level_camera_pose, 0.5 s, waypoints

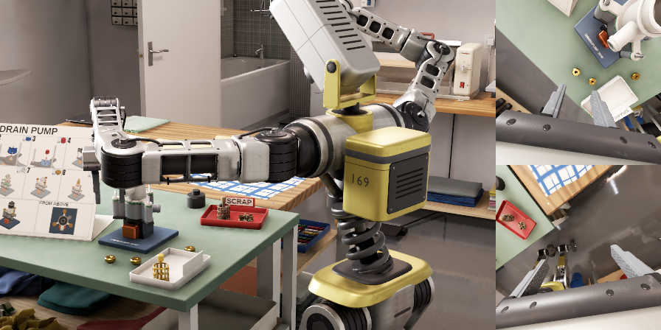R 256 345 2044, 0 100 0, 74 0 68, 110. L -321 542 1621, 0 100 0, 99 0 16, 44. Base. Camera 704, 0 27 96, 100 0 0
R564586761500600500574500568110 L420636655500600500599500516044 B500500500

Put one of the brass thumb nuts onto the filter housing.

L418658654500600500580500559044
